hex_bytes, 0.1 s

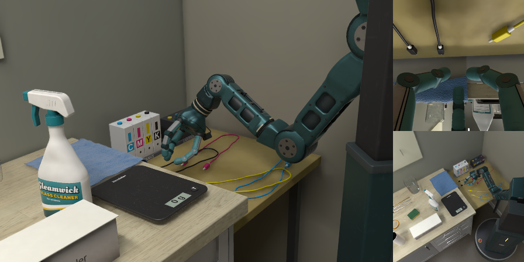R -90 528 1185, -52 67 -53, 39 -38 -84, 28, tips 0 -22 153, 19 11 152, -19 11 152. Base. Camera 607, -1 36 93, 100 3 0

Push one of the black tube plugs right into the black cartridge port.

78573681F8337E282BCFD800800800800800800800800800800800800
